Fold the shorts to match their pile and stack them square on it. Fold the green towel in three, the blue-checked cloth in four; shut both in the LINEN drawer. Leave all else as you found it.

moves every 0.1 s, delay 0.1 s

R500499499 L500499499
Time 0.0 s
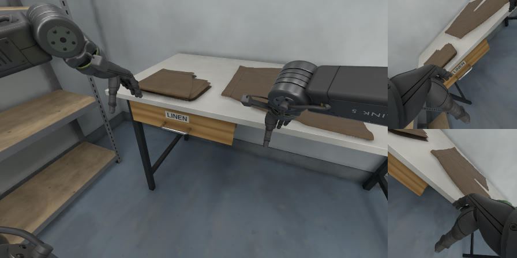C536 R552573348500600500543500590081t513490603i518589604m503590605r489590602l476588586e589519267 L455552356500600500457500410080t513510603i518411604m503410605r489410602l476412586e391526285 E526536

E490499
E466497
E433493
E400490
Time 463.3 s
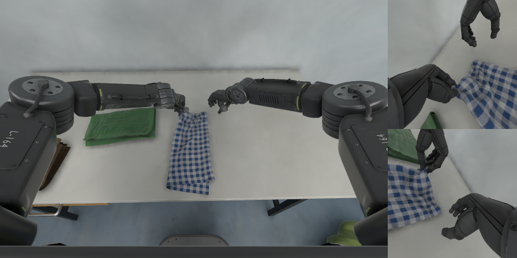C554 R523641382497600505437494578037t512515605i518564605m503564606r490564602l476566592e579563309 L484641376500600500470500405000t513463603i518452606m503455604r489460602l477458592e427562309 E500554

R513481491500496500500i500501500
R511484491500496501500t500499500i500501500m500501500
R509487492
R507490494500498500500
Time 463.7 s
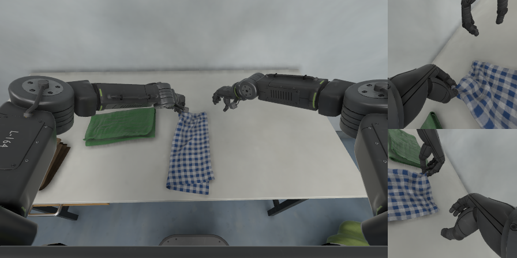C554 R527635380496600505433493574039t513514605i518565605m503565606r490566602l476567592e586560307 L484641376500600500470500405000t513463603i518452606m503455604r489460602l477458592e427562309 E500554

R504493496500499500500
hold
hold
hold
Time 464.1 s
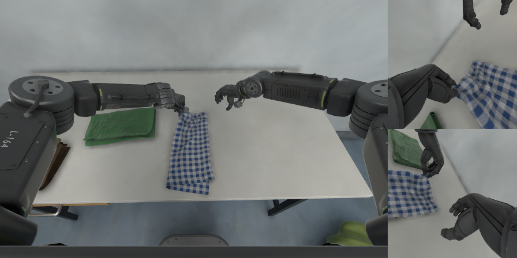C554 R529632379495600505432493573040t513513605i518565605m503566606r490566602l476567592e589559306 L484641376500600500470500405000t513463603i518452606m503455604r489460602l477458592e427562309 E500554

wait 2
L499501500500499500500
L499503501501498500500
L499506502501497499500
L500509502502496499500
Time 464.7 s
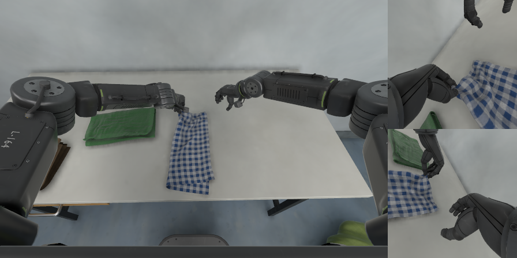C554 R529632379495600505432493573040t513513605i518565605m503566606r490566602l476567592e589559306 L484642377500600501471501404000t513463603i518452606m503455604r489460602l477458592e427563309 E500554

L499510503502496499500e509508501
L499511503503496500500
L498511503503496500500
L498511503503495499500
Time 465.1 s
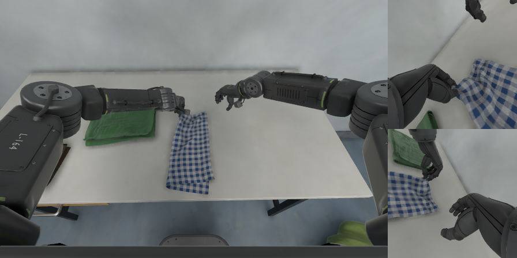C554 R529632379495600505432493573040t513513605i518565605m503566606r490566602l476567592e589559306 L484645378501600503475503403000t513463603i518452606m503455604r489460602l477458592e429565309 E500554

L498510503502495499500
L499511502502495499500
L498511502502496500500
L498511502502496500500
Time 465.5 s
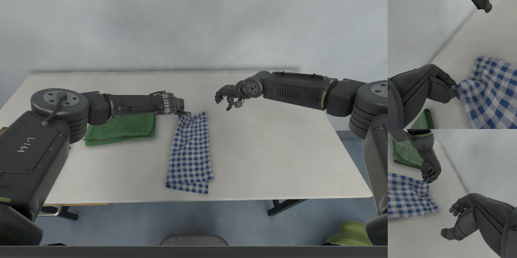C554 R529632379495600505432493573040t513513605i518565605m503566606r490566602l476567592e589559306 L483650380501600506481506402000t513463603i518452606m503455604r489460602l477458592e431569309 E500554

L498510501501496500500
L498508501
L499507500500498500500
L499504500501498500500
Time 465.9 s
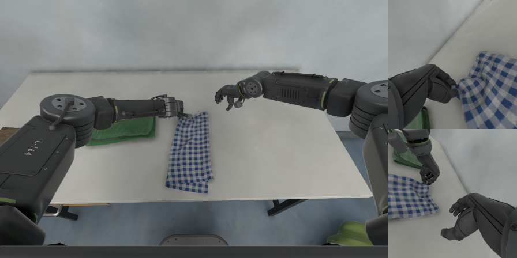C554 R529632379495600505432493573040t513513605i518565605m503566606r490566602l476567592e589559306 L483654381501600507485507401000t513463603i518452606m503455604r489460602l477458592e433573308 E500554

L499502499
hold
hold
hold
hold
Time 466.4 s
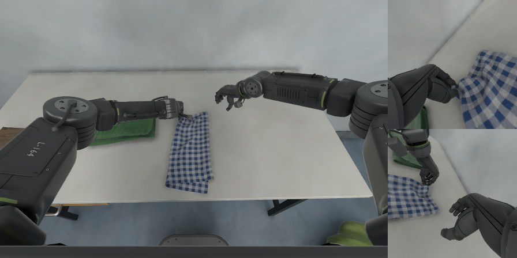C554 R529632379495600505432493573040t513513605i518565605m503566606r490566602l476567592e589559306 L482655381501600507487507401000t513463603i518452606m503455604r489460602l477458592e433574308 E500554

hold
L499499499
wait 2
Lt502487494i499514495
Lt501494498i499509497m500502500r500497500l500497500
Lt500505501i500501499m500497501r500493500l500493500
L499499499t500508502i500499499m500495501r500493500l499489501
L499499500t500510502i500496499m500493501r501492500l500494500
L499499501t500509501i500495499m500493500r500493500l501495499
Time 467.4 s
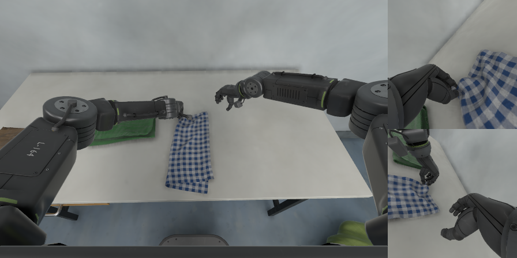C554 R529632379495600505432493573040t513513605i518565605m503566606r490566602l476567592e589559306 L482654381501600507487507401002t512467604i518452606m503453605r489454602l476452592e433574308 E500554

L500499502t500505500r500494500l501496499
L500499502t500504500i500496501m500497500r500495500l500494500
L500499503t500503500i500496501m500497500r500495500l500494500
L500499504499500500500t500504500i500496500m500497500r500496500
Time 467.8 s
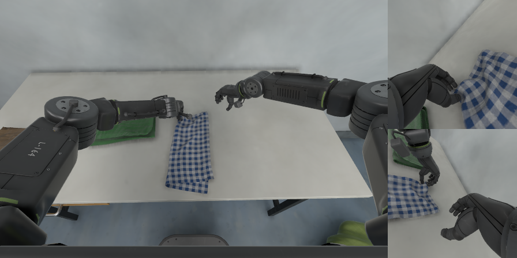C554 R529632379495600505432493573040t513513605i518565605m503566606r490566602l476567592e589559306 L482654382501600507487507401016t513475605i518446605m503446605r489446602l477445592e434574308 E500554

L500498508t500504500i500496500m500496500r500496500l500496500
L499495514498500500500t500504500m500496500r500497500l500497500
L499492516498500500500t500504500i500497500m500496500r500496500l500496500
L499489513498501500500i500497500
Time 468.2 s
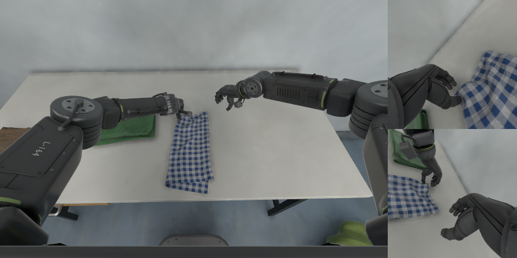C554 R529632379495600505432493573040t513513605i518565605m503566606r490566602l476567592e589559306 L482654385501600506487506401025t512480605i518442606m503442605r489441602l477440592e437574308 E500554

L498487507498501500500t500503500i500497500m500498500r500497500l500497500
L498486502498502501500
L497485499499502501500i500498500m500498500l500498500e497488503
L497483497499503500500r500499500
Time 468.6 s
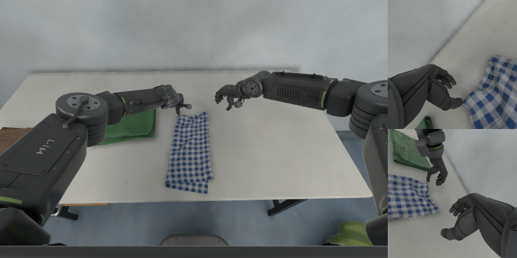C554 R529632379495600505432493573040t513513605i518565605m503566606r490566602l476567592e588559306 L482650389501600503486503401032t512483605i518438606m503439605r489438602l477436592e440572309 E500554

L497481496499503500500t500502500i500498500m500498500r500498500l500498500
L497480494l500499500
L498479494499502500500m500499500l500499500
L498481493499502500500m500499500
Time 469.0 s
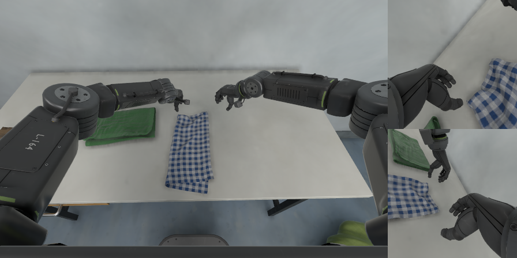C554 R529632379495600505432493573040t513513605i518565605m503566606r490566602l476567592e589559306 L481645389500600502483502402035t512484605i518437606m503437605r489436602l477434592e436567310 E500554

L498483493499502500500t501501500r500499500l500499500
L498486494
L499490496499501500500t500501500
L500494497
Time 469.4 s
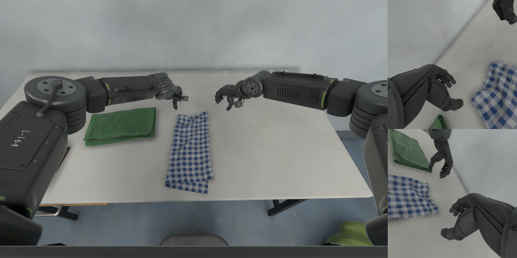C554 R529632379495600505432493573040t513513605i518565605m503566606r490566602l476567592e589559306 L480638387500600501480501402037t513486605i518436606m503436605r489435602l477434592e432563310 E500554

hold
L499499498
hold
hold
R498498492500501500500e500493501 L498496489
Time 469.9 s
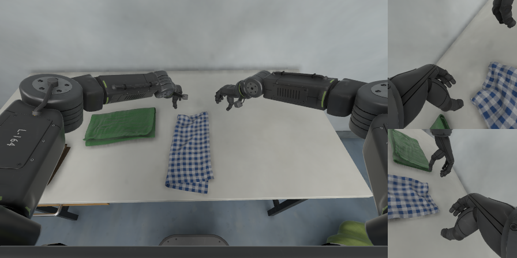C554 R529632379495600505432493573040t513513605i518565605m503566606r490566602l476567592e589559306 L480637386500600500480500402037t513486605i518436606m503436605r489435602l477433592e431562310 E500554

R497498485500502500500 L497493479501501500500
R495497475500505500500 L495490466501502500500
R493497467500506499500m500499500r500499500 L494488456502503500500t500499500r500501500e466487491
R491497462500507499500 L493489449502503499500e465489489
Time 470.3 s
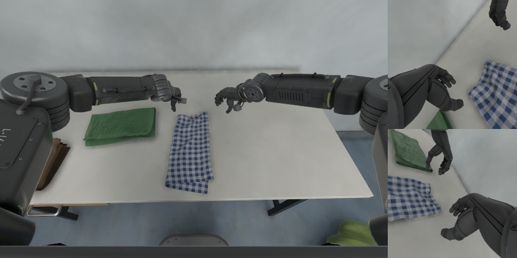C554 R529632375495600505434493574040t513513605i518565605m503566606r490566602l476567592e590555305 L480635381500600501479501402037t512486605i518436606m503436605r489435602l477433592e425560309 E500554

R491497461499508500500t500501500i500499500 L493490447502503499500l500501500
R492498461499508500500 L494493447501503499500
R492498462499508500500 L495494447501503500500
R492499461500508500500 L496496447500503500500
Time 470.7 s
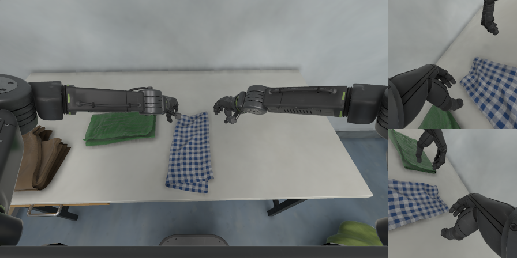C554 R526632360497600505442494581039t513514605i518565605m503565606r490565602l476567592e596555302 L478632362501600504475504403037t513485605i518436606m503436605r489436602l477434592e412557304 E500554

R492499461500508500500 L496498447501503500500m500501500e477500486
R493500460500507500500 L496499448501503499500
R492500460500507500500m500499500l500499500 L497501448501504499500i500501500
R492502459500507500500 L498503448501503499500
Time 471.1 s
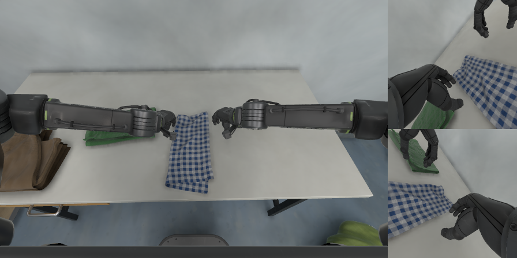C554 R524631347497600505449494586038t513514605i518565605m503565606r490565602l476567592e601560298 L477631344502600506472506404036t513485605i518436606m503436605r489436602l477434592e404557299 E500554

R492505458501507500500r500499500 L498505448502503499500t500499500r500501500
R492508458501507501500e501516494 L498508448502503499500e488515487
R492510457501507501500t500501500i500499500 L498511448503503499500l500501500e489516487
R492511457501507500500 L499513448503503499500e493519488
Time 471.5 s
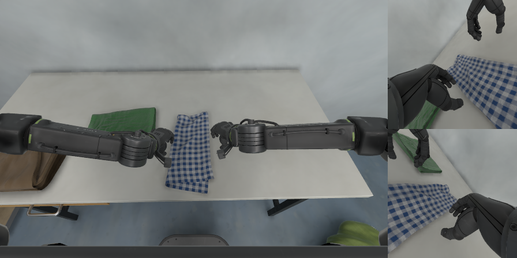C554 R521633333497600507457493590038t513514605i518565605m503564606r490565602l476566592e603566295 L476633326503600509468509406035t513485605i518437606m503437605r489436602l477434592e398562293 E500554

R492512457501507500500 L500514449502503499500e495522488
R493513460501507500500 L500515454502503499500e497522489
R493512465500506501500 L500514460502503499500m500501500
R495510472500504500500 L500512469
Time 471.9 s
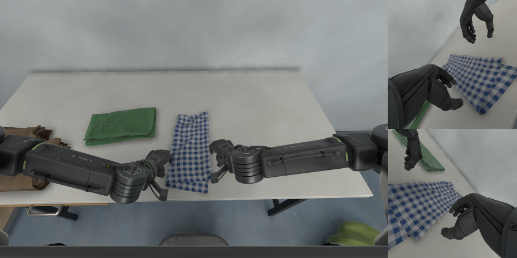C554 R519637320497600508464492593037t513515605i518564605m503564606r490565602l476566592e602573293 L476637311505599512465513407035t513484605i518437606m503437605r489436602l477435592e396569289 E500554

R497507479500503500500 L501509477
R498504488 L501506486500501500500e499511493
hold
hold
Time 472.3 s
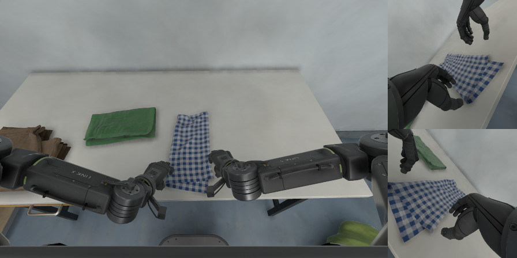C554 R517640312497600508469491595037t513515605i518564605m503564606r490565602l476566592e600579292 L477641302505599513464514408034t513484605i518437606m503438605r489437602l477435592e395575286 E500554

hold
hold
L500499499
hold
hold
L501499500
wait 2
L500500499
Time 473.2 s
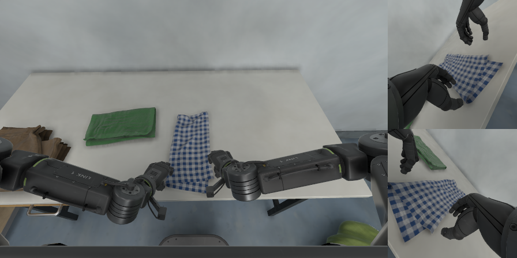C554 R517640312497600508469491595037t513515605i518564605m503564606r490565602l476566592e600579292 L477641302505599513463514408034t513484605i518437606m503438605r489437602l477435592e395575286 E500554

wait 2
L500502500
L500506501499500501500t500501500i500499500m500499500r500499500l500499500
L499511502
L499514502498501501500m500498500
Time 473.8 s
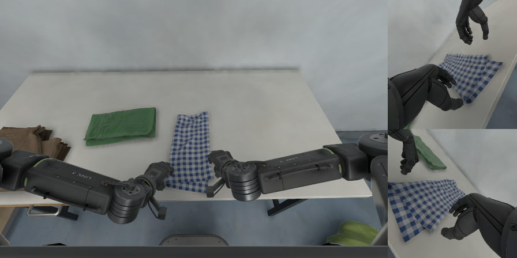C554 R517640312497600508469491595037t513515605i518564605m503564606r490565602l476566592e600579292 L477642302505599513463514408035t513485605i518437606m503437605r489436602l477435592e395576286 E500554

L499516502498501501500m500499500l500499500
L499516502498501501500t500501500i500499500m500499500r500499500
L500517502498501501500
L500517502498501501500e505503503
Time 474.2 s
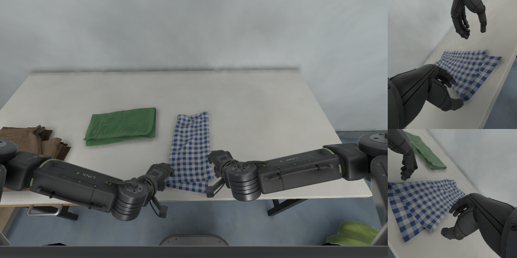C554 R517640312497600508469491595037t513515605i518564605m503564606r490565602l476566592e600579292 L477647303504599510462511408036t513485605i518436606m503436605r489436602l477434592e396577286 E500554

L500517501498501501500e505503504
L500517501
L500515500499501500500
L500513500499501500500
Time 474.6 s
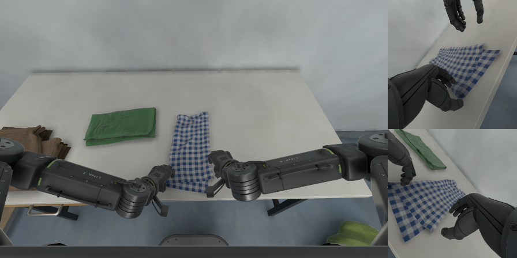C554 R517640312497600508469491595037t513515605i518564605m503564606r490565602l476566592e600579292 L476654304503600508461508408038t513486605i518435606m503435605r489435602l477434592e398579287 E500554

L500510499
L500508499
hold
hold
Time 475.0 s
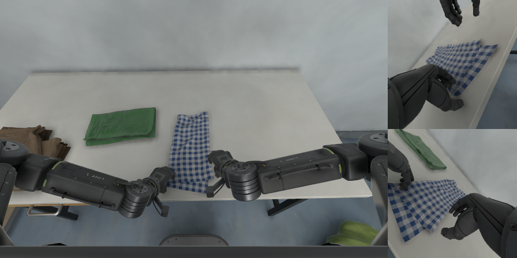C554 R517640312497600508469491595037t513515605i518564605m503564606r490565602l476566592e600579292 L476658304503600507460507409038t513486605i518435606m503435605r489435602l477434592e399581286 E500554

hold
L500501500t500497500i500502500m500501500r500505500l500505500
L501501501t501491499i499505500m500502500r500506500l500506500
L501501502501500500500t501485497i499508499m500504499
L501501503t501484497i500508498m500505499r500504500l500503500
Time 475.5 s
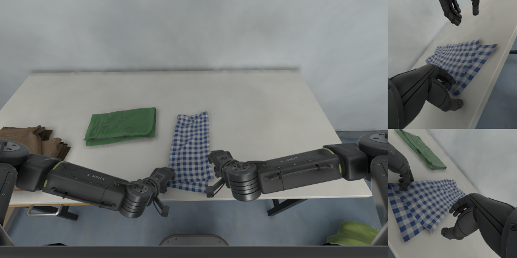C554 R517640312497600508469491595037t513515605i518564605m503564606r490565602l476566592e600579292 L476658304503600506460507409035t512484604i518437606m503436605r489439602l477438592e399581287 E500554

L501500503t501484496i500509498m500507499r500504500l500504500
L502499502t501487496i500508498m500506499r500504500l500504500
R500499498 L502499501501500500500t501490497i500507499m500506499r500504500l500504500
L502499501i500506499m500505499r500504500l500504500
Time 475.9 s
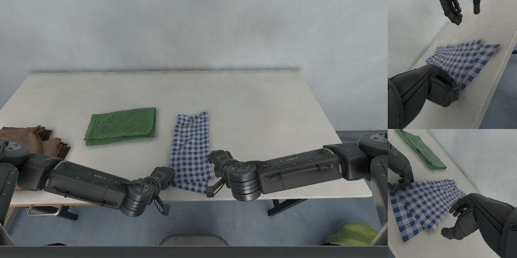C554 R517640312497600508469491595037t513515605i518564605m503564606r490565602l476566592e600579292 L477659305503600507460508409006t514465600i517448603m503444604r489444602l477442592e399581287 E500554

L501500501502500499500t500495499r500504500l500504500
L501500502t500494498i500506498m500504500r500504500l500504500
L501500502502500499500i500507498r500503500l500503500
L501499502503500499500t500493497m500503500r500503500l500503500
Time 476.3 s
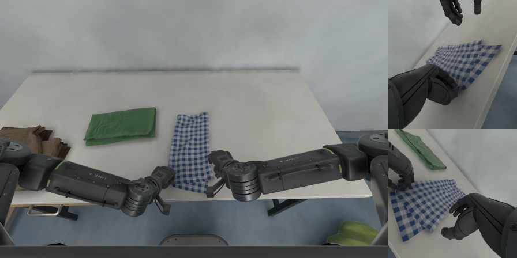C554 R517640312497600508469491595037t513515605i518564605m503564606r490565602l476566592e600579292 L477659306504600509460510409000t514462600i518450604m503449603r489449602l476447592e400582287 E500554

L501499501503500499500i499508498r500503500
L501500501503500498500t501492497i499508498m500503500l500502500
L501500501503500498500r500502500
L501500501503500499500t501491496i499509497l500502500
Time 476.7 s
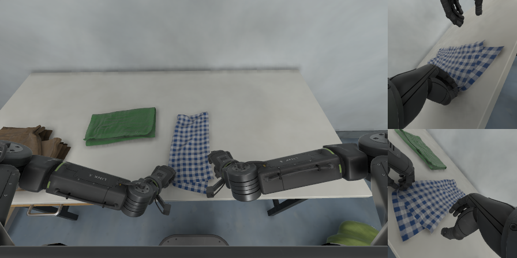C554 R517640312497600508469491595037t513515605i518564605m503564606r490565602l476566592e600579292 L478658307505599512460513409000t514462601i518450604m503451604r489452602l476450592e399582286 E500554

L501499501503500499500t501490496i499510497m501503499r500502500l501502500
L501500501503500499500
Lt501489496l500502500
L500500500i500511496m500503499r500501500
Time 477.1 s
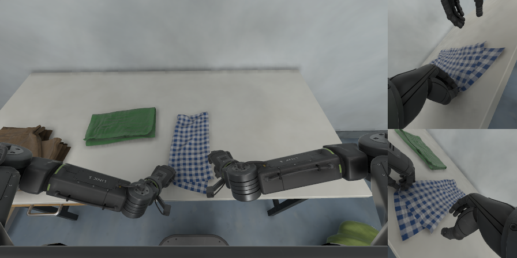C554 R517640312497600508469491595037t513515605i518564605m503564606r490565602l476566592e600579292 L478658308507599515461517410000t514462601i517451605m504452604r489454602l477452592e399583285 E500554

Lr500501500e501497503
Lt501489495m500504499
Lt501488495r500501500l500501500
Lr500501500
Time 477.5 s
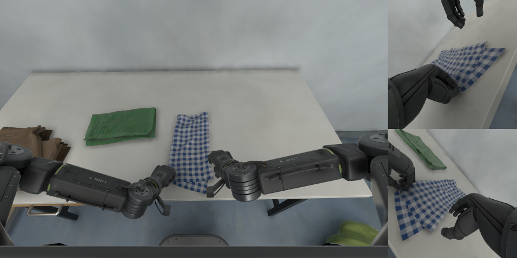C554 R517640312497600508469491595037t513515605i518564605m503564606r490565602l476566592e600579292 L478658308507598516461518410000t514462602i517450605m504452604r489455602l476454592e400583286 E500554

Li500512496
Lm500504498r500501500
hold
Lt501487494i498512496m500505498r500501500l500501500
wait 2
L500501499r500501500
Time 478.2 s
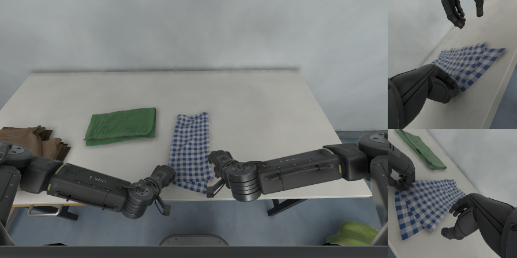C554 R517640312497600508469491595037t513515605i518564605m503564606r490565602l476566592e600579292 L478658308507598516461518410000t513462602i517452606m503454604r489457602l476456592e400583286 E500554

hold
Li500512495
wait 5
L500498498502500499500
L499496497504500498500
L499494494507500497500
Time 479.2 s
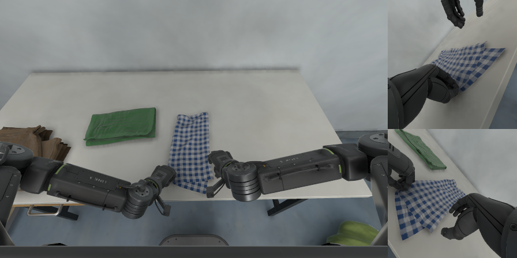C554 R517640312497600508469491595037t513515605i518564605m503564606r490565602l476566592e600579292 L478659308507598517461518410000t513462602i519453605m503453605r489458602l476456592e400583286 E500554

L498493492509500496500
L498495491509500496500
L498497490507499496500e494509486
L499499490506499497500e495511485
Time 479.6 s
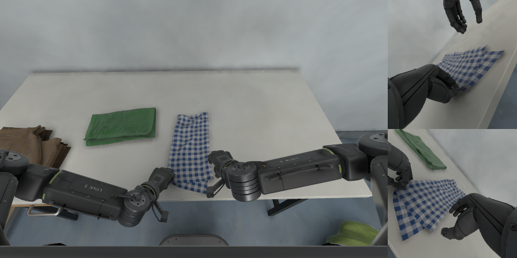C554 R517640312497600508469491595037t513515605i518564605m503564606r490565602l476566592e600579292 L478656306511596526462528412000t513462602i519453605m503453605r489458602l476456592e398585282 E500554

L499499489505499498500e495511484
L499499488505499498500e495511484
L498500486505499498500e496511483
L498500486505499498500e496511483
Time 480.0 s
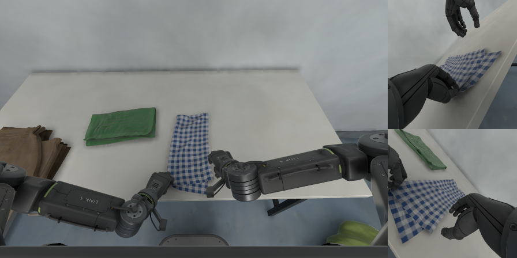C554 R517640312497600508469491595037t513515605i518564605m503564606r490565602l476566592e600579292 L477656303513594532463535414000t513462602i519453605m503453605r489458602l476456592e396589277 E500554

L498500486505499498500e496510483
L499500486505499498500e497509484
L499500487504499498500e498508485
L499500489503499498500e498507486
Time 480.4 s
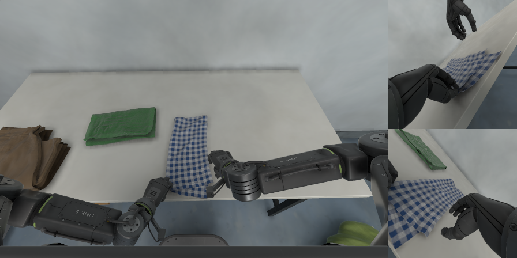C554 R517640312497600508469491595037t513515605i518564605m503564606r490565602l476566592e600579292 L477656299515592537465540415000t513462602i519453605m503453605r489458602l476456592e395592271 E500554

L499500492e498506488
L500499495502500499500
hold
L500500499
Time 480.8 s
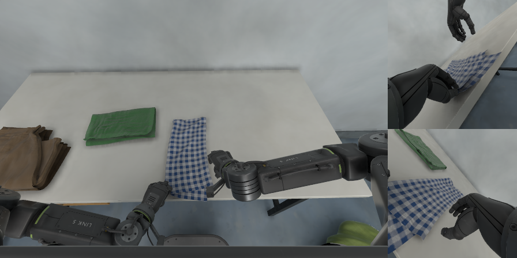C554 R517640312497600508469491595037t513515605i518564605m503564606r490565602l476566592e600579292 L477656296516590540467544416000t513462602i519453605m503453605r489458602l476456592e394594267 E500554

hold
hold
hold
R500502497499500500500 L500499498
R499504495498500499500 L500500497501500500500e499503493
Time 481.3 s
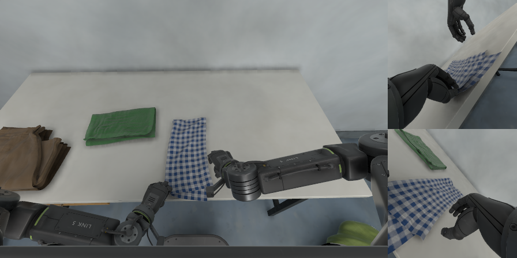C554 R517640312497600508469491595037t513515605i518564605m503564606r490565602l476566592e600579292 L477656296517590541467544417000t513462602i519453605m503453605r489458602l476456592e394594266 E500554

R498506492496501499500 L500500495502500499500e499504489
R498508489494501498500i500501500 L499501493503500499500e499505488
R497509488493501498500 L499501492503500499500e499504490
R497510488493501498500t500499500m500501500r500501500l501501500 L500501492503500499500
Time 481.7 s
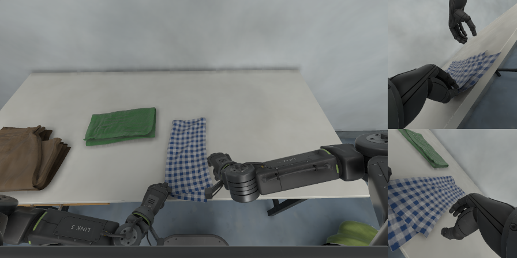C554 R517642310499600504469496595037t513515605i518564605m503564606r490565602l476566592e599580293 L477656295517589543467546418000t513462602i519453605m503453605r489458602l476456592e393596263 E500554

R497510488493501498500 L500501492503500498500
R498510488493501498500 L500501492504500498500e500505490
R497509488493501498500 L499501492e499505488
R497509488493501498500i500501500 L499501492503500499500e499505487
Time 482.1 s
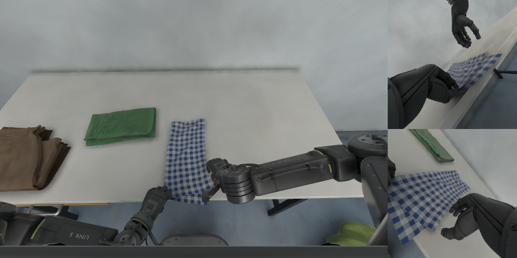C554 R516645306501600496470504595038t513514605i518565605m503565606r490565602l477567592e596582293 L477657293519587545468549419000t513462602i519453605m503453605r489458602l476456592e393597260 E500554

R497510488493501498500 L499501493503500499500e499504488
R498510488493500498500t500499500 L500501493504500498500e500504489
R498509489493500498500 L500501493
R498507490494500498500 L500501493503500499500
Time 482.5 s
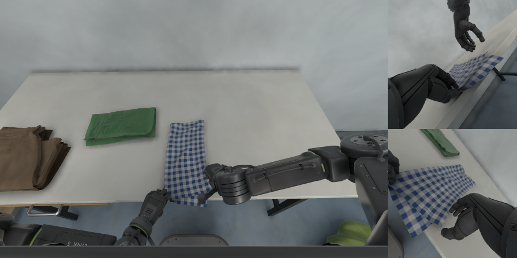C554 R515649301504599487472514595039t513514605i518565605m503565606r490565602l477567592e594584294 L476657290520585549469553421000t513462602i519453605m503453605r489458602l476456592e393598256 E500554

R498505492496501499500 L500500495
R499504494497501499500 L500500496e500502493
L500500498501500500500
R500501498
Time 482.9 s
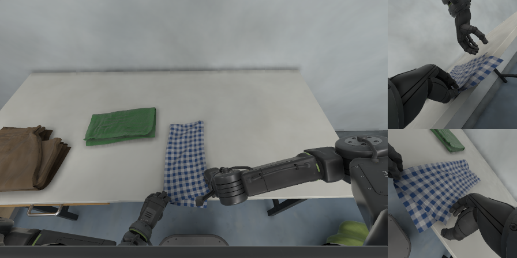C554 R515651298505598481472520594039t513513605i518565605m503565606r490565602l477567592e592585294 L476657288521583551469556423000t513462602i519453605m503453605r489458602l476456592e393599254 E500554

hold
hold
R499502500
R498504500
R496507501
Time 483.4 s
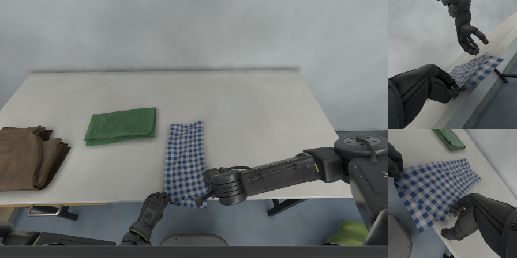C554 R514652298506598480473521594039t513513605i518565605m503565606r490565602l477567592e592586294 L476657288521583552469556423000t513462602i519453605m503453605r489458602l476456592e393599253 E500554

R496509502
R496509503
R496508503
R496506502
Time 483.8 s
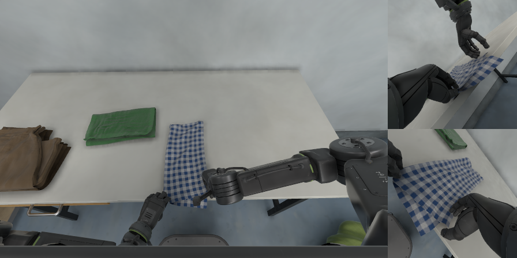C554 R513655299506598480473521594039t513513605i518565605m503565606r490565602l477567592e590587294 L476657288521583552469556423000t513462602i519453605m503453605r489458602l476456592e393599253 E500554

R497505501
hold
hold
Rm500501500
